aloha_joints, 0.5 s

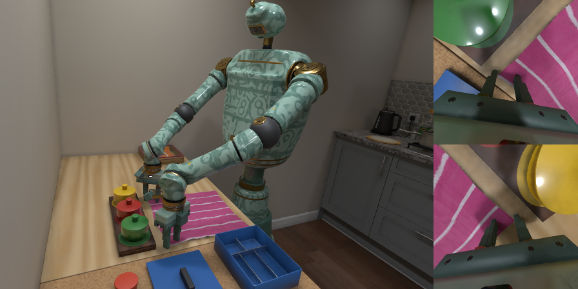R joints 48 4 -66 51 70 -89 21, 480 -69 13, 0 0 -100, 74 -67 0, 36. L joints 62 17 -94 44 98 -70 -16, 523 203 13, -1 -1 -100, -91 -40 1, 36. Torso joints 449. Base. Camera 846 815 537, -57 -77 -28, -81 57 10
[1.083, 0.303, -1.649, 0.766, 1.716, -1.230, -0.282, 0.33, 0.833, 0.078, -1.148, 0.886, 1.224, -1.559, 0.370, 0.33, 0.449, 0.000, 0.000, 0.000]

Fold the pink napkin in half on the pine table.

[1.076, 0.292, -1.644, 0.740, 1.720, -1.226, -0.301, 0.28, 0.835, 0.070, -1.148, 0.866, 1.223, -1.550, 0.355, 0.28, 0.449, 0.000, 0.000, 0.000]
